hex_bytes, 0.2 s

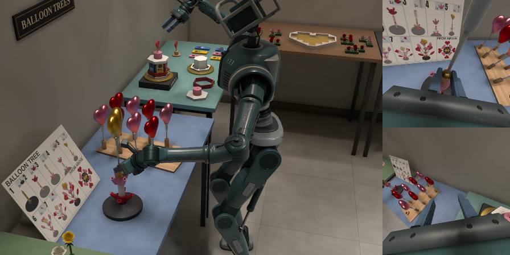R -122 732 2243, -71 62 -34, -43 0 90, 55. L -271 1015 1408, -66 59 47, 58 0 81, 20. Base. Camera 1217, 0 51 86, 100 -1 0

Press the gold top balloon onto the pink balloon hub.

8008008008008008008008728017A5800800800E6E800800800
